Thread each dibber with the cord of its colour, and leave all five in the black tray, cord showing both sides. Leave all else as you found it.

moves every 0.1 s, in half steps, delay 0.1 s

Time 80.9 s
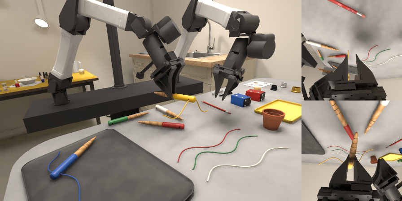C520 R510548384541583463578489562015 L556556393451584478571524434024

R413494458503546505500 L508536422480534481500
R410502455505546504500 L507536424481532483500
R407506454504546502500 L506534427482530485500
R408506456502546503500 L506528441486524487500
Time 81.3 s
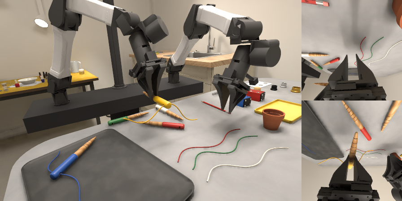C520 R495547377527585455592490537015 L557563379456587477558507419024

R405506455503546505500 L506520458490518490500
R406504457503546505500 L503512477
R408502461503544505500 L502506492498506497500
R409504458503546505500
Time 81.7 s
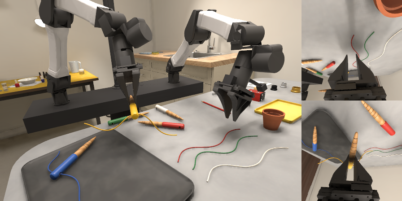C520 R478548369511587452599493509015 L558565372458587475550500413024

R409506458503546505500 L502502499
R410506460503544505500
R415504464503542505500
R430504471502534503500
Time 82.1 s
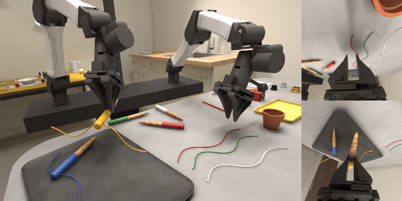C520 R461550361494588453598496481015 L558565372458587475549499413024

R450502478501526502500
R472500488
hold
R495500499
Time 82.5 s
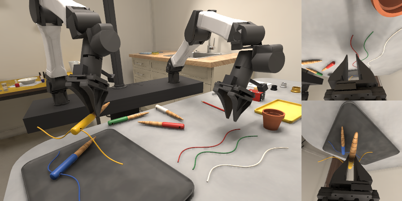C520 R454550358487589456595497468015 L558565372458587475549499413024

hold
R497498499498502501500
hold
hold
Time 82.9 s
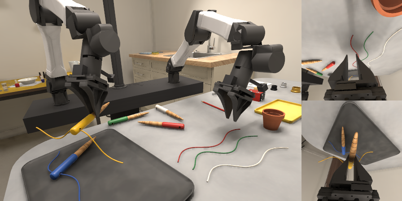C520 R453550358487589456594497467015 L558565372458587475549499413024

hold
hold
hold
hold
R497512490
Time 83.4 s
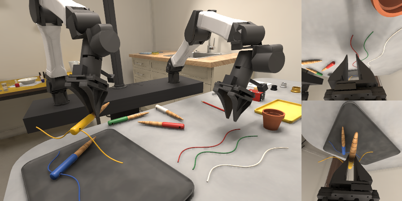C520 R453550358487589456594497467015 L558565372458587475549499413024

R493530481
R491556468
R490574459
R487578454498500501500
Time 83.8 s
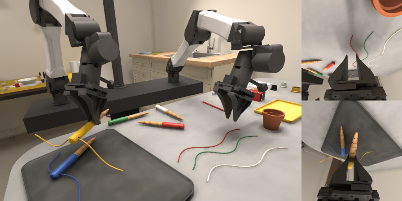C520 R452557354486588455594498466015 L558565372458587475549499413024

R486572452
R488560456
R490550462
R492540474
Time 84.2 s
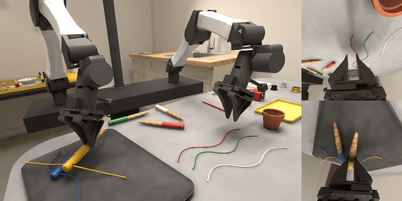C520 R450569346486588455594498466015 L558565372458587475549499413024

R495530487
R497522495
R502516499
R502510499
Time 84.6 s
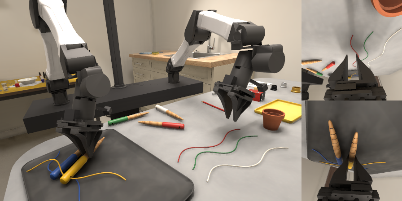C520 R449575343486588455594498466015 L558565372458587475549499413024

hold
hold
hold
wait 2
R501504502502498499512
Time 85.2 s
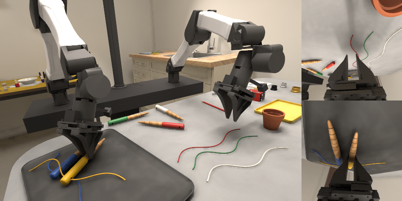C520 R449575343486588454594497466015 L558565372458587475549499413024

hold
hold
hold
hold
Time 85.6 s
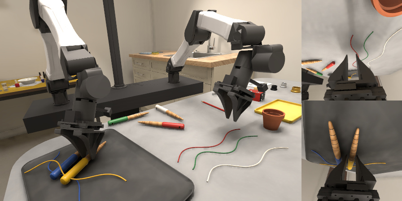C520 R449575343486588454594497466027 L558565372458587475549499413024

hold
hold
R500494500
R501482502
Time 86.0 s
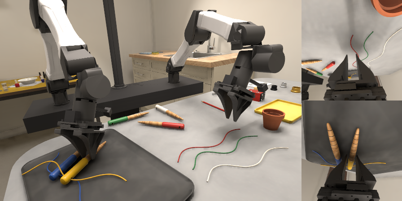C520 R449575343486588454594497466027 L558565372458587475549499413024

R503466505500496500500
R508456509502492499507
R519462517502482499500
R530476529504472500509
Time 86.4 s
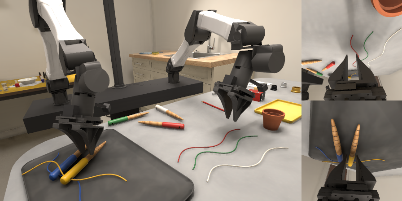C520 R449570344487588454595497468031 L558565372458587475549499413024

R540486537504464500500
R544494544504460500506
R545496546503458498500
R546498543503458498500
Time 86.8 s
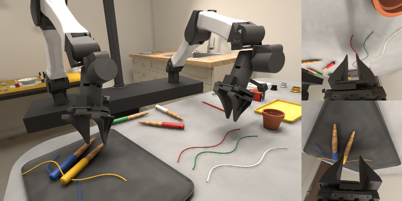C520 R456567350496589455599498488046 L558565372458587475549499413024

R547498542502456496500
R547498542501456497500
R546498543501456497500
R546498543501458497503
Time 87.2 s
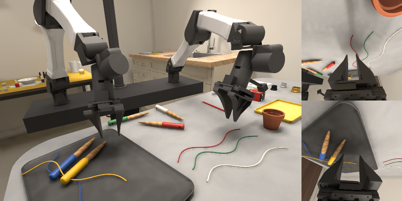C520 R464567358510590457599496515046 L558565372458587475549499413024

R547496542501458497500
R547496542498458497500
R550496543498456497500
R549496545498456497500
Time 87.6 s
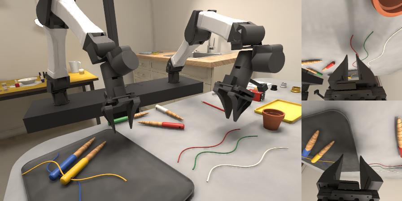C520 R472567366521590462592495540049 L558565372458587475549499413024

R550496547498456497500
R549496545498456497500
R549498545497456495500
R548500544495458496500
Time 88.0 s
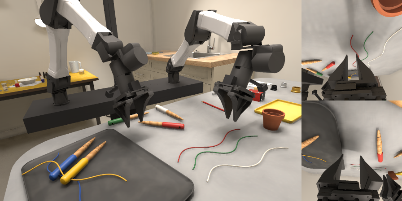C520 R481566374533589468577494564049 L558565372458587475549499413024

R549500545494458494500
R549498545494458494500
R547498545496458493500
R544500540495460496500
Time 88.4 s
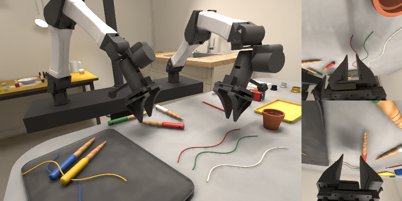C520 R490566383543587476557495582049 L558565372458587475549499413024

R535500533495466496500
R525500523498476497500
hold
R509500504499494498500
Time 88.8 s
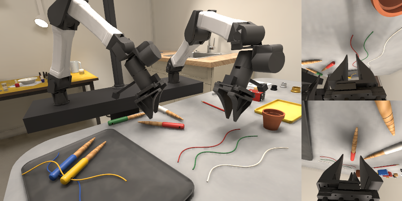C520 R496566389549586484539495592049 L558565372458587475549499413024

hold
hold
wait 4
R508508498 L497512499502500499500
R514516496 L495524499
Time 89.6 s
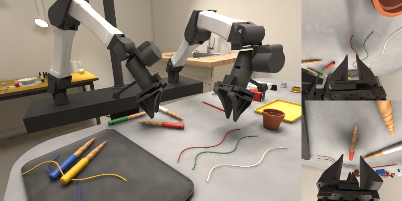C520 R496566390550585485537495593049 L558565372458587475549499413024

R520528495 L493536495502498499500
R523536496 L491544492
R517538497 L492546493502498499500
R511534498 L495542496
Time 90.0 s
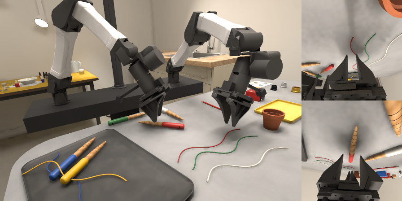C520 R499571389550585485537495593049 L556571371458588476549500413024

R504526500 L499532498
R502522499 L502524499502498499500
hold
hold
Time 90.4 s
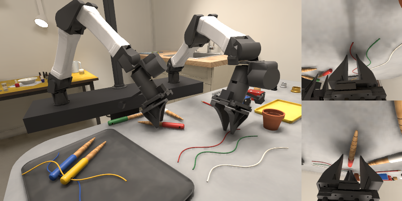C520 R500576389550585485537495593049 L556576370458588476550500413024

R500504500 L502512499
hold
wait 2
R500502500500500500460 L502512499502500499484
R500502500500500500460
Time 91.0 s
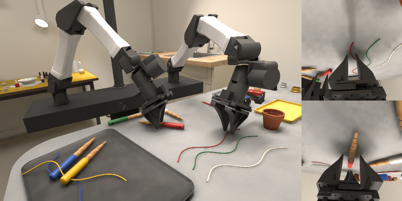C520 R500576389550585485537495593049 L556576370458588476550500413024

R500502500500498500460
R500502500500498500478
hold
hold
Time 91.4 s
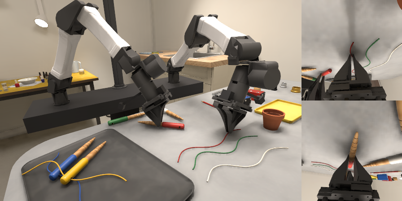C520 R500576389550585485536495593015 L556576370458588476550500413006

hold
hold
L501512502502500499497
hold
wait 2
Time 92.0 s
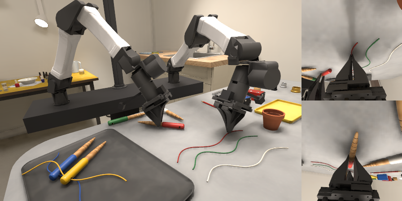C520 R500576389550585485536495593015 L556576370458588476550500413001

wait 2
R501496502 L501506502
R501488502 L501496502
R500472500 L501482502
R502456499 L499466503
R502446499 L499456503
R500446500 L500448500
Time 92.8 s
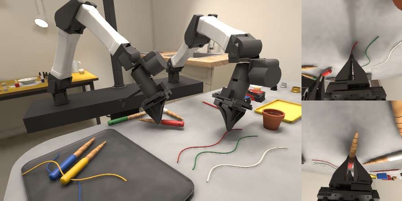C520 R500572389550585485536495593015 L555573370458588477550501413001

R498458501 L502456499
R501470502 L503470501
L503482501
hold
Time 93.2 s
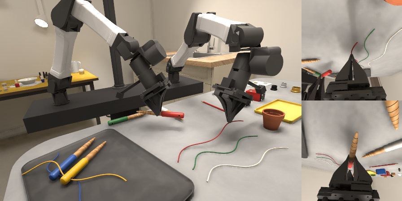C520 R500565389550585485536495593015 L555566370458588477550501413001

hold
hold
hold
L498494504502494499500
R503494501501500497500 L494492506504486502500
